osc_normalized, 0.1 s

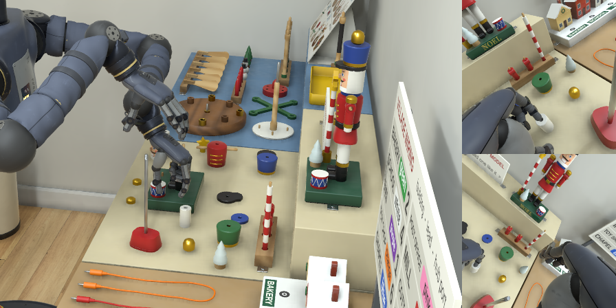R 466 -235 299, 0 0 -100, 100 0 0, 96, tips 15 -12 123, 21 106 124, 4 106 125, -13 107 122, -28 104 102. L 489 -116 91, -5 -20 -98, -98 22 1, 24, tips 15 -19 124, 15 -74 125, 6 -44 72, -10 -40 62, -22 -40 57. Base. Camera 668 -1728 953, -2 90 -42, 100 5 5

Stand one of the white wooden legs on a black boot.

[0.000, 0.000, 0.000, 0.000, 0.000, 0.000, -1.00, 0.000, 0.000, 0.000, 0.000, 0.000, 0.000, 0.000, 0.000, 0.000, 0.000, 0.000, 0.000, 0.000, 0.000, 0.000, 0.072, 0.000, -0.005, -0.006, 0.000, -0.012, 0.49, 0.000, 0.000, 0.000, 0.000, 0.000, 0.000, 0.000, 0.000, 0.000, 0.000, 0.000, 0.000, -0.004, 0.000, 0.006, 0.000, 0.000, 0.000]
